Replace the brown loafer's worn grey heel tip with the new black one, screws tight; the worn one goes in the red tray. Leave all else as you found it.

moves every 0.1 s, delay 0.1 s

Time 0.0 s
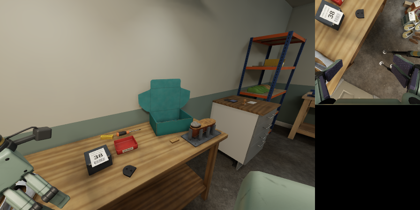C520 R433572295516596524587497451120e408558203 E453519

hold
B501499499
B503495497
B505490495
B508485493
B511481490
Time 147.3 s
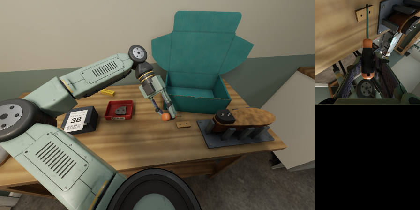C547 R509588319550561439582443510032e418559287 E496546

R530485489452482521500
R528493498455486520508e518503528
R521503508467492515500e514517528
R512512514483497508500
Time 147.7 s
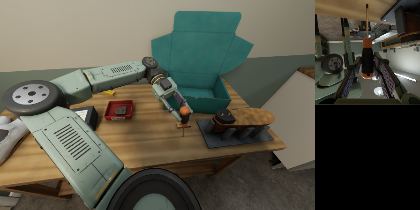C547 R522584316554526420584495554032e428555300 E496546

R505513510
R502510504499499501500
hold
R500503500
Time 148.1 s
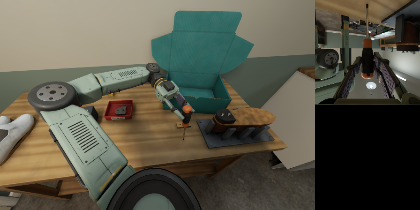C547 R523587319554523419583501555033e430558304 E496546

hold
hold
R500503499506500504500
R500502499512500507500
R500502499517500510500e500480491
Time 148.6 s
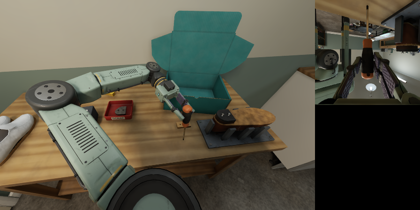C547 R523587319553528420583501556033e430557303 E496546

R501501499519500512500e497490492
R501500499520500513500e496496493
R500500499521500513500e497497494
R501500499520500512500e498497496
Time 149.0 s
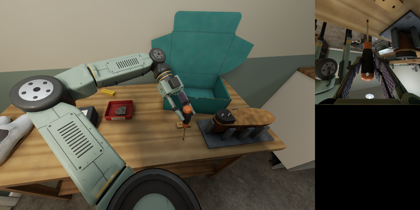C547 R523587319544560433583501555032e429551299 E496546

R501500499519500512500e500490495
R501500499519500512500e502489496
R501500498520500512500e503494499
R501500498520500512500e503500503
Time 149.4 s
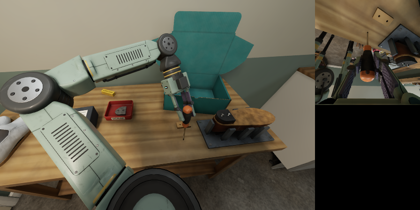C547 R524587318532581451583501556032e429548298 E496546

R501500499519500513500e505497505
R501500499519500512500e508491504
R502501498519501512500e509490504
R501501498515500510500e509490503
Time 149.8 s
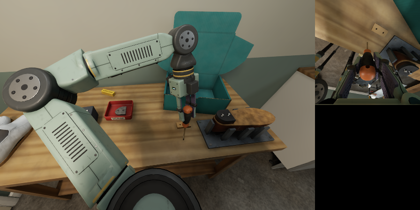C547 R524586318516596476583500556032e431547300 E496546

R501501498511500508500e508494505
R500501499506500504500
R500501500502500502490
hold
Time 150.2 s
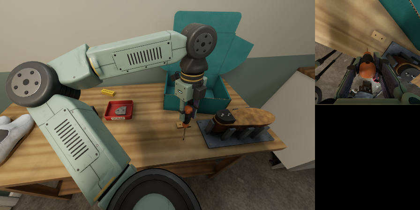C547 R524586317507599490583500556032e435543301 E496546

hold
hold
hold
hold
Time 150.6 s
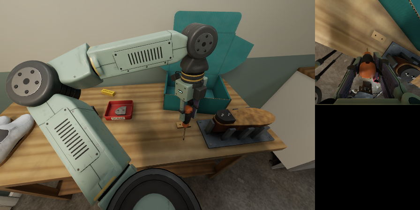C547 R524586317506599490583500556031e435543301 E496546

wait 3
R499498499
R499495499
R500492499
R500491500
R501487500501500500500
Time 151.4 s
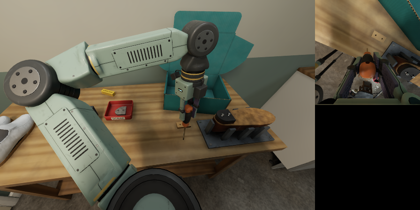C547 R524584317506599490583500556031e435542301 E496546

R502482500502500500500
R507471500506498499500e506491500
R513463501511496498500e511493506
R521458502513494497500e517485506
